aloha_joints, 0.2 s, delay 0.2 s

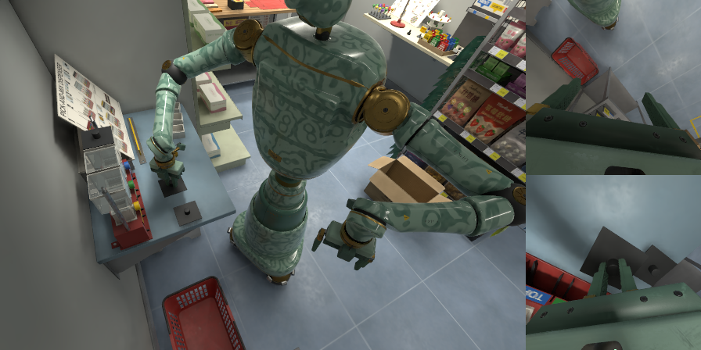R joints 51 49 -78 94 84 -84 44, 414 -274 845, 1 1 -100, -47 88 0, 20. L joints 40 86 -52 134 107 -98 98, 295 357 1025, 0 -1 -100, -34 94 -1, 110. Torso joints 428. Base. Camera 679 347 1680, -52 -37 -77, -68 73 10
[0.698, 1.495, -0.903, 2.340, 1.865, -1.704, 1.708, 1.00, 0.885, 0.850, -1.368, 1.649, 1.470, -1.471, 0.774, 0.19, 0.428, 0.000, 0.000, 0.000]

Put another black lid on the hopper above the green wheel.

[0.697, 1.495, -0.904, 2.340, 1.864, -1.703, 1.707, 1.00, 1.078, 0.949, -1.346, 1.825, 1.730, -1.707, 0.907, 0.00, 0.428, 0.000, 0.000, 0.000]
